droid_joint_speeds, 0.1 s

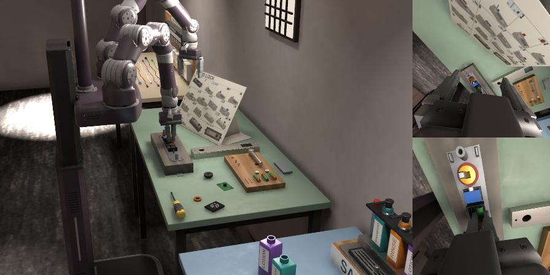R joints -50 45 37 86 -1 11 -39, 295 92 77, 1 0 -100, 100 0 1, 13. L joints 15 26 6 107 0 41 32, 433 289 314, -1 -1 -100, 73 -68 0, 94. Torso joints 858. Base. Camera -87 -1997 938, 23 90 -38, 97 -25 0

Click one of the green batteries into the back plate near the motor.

[0.00, 0.04, 0.01, -0.03, -0.01, -0.02, 0.01, 1.00, 0.00, 0.00, 0.00, 0.00, 0.00, 0.00, 0.00, 0.00, 0.000, 0.000, 0.000, 0.00]
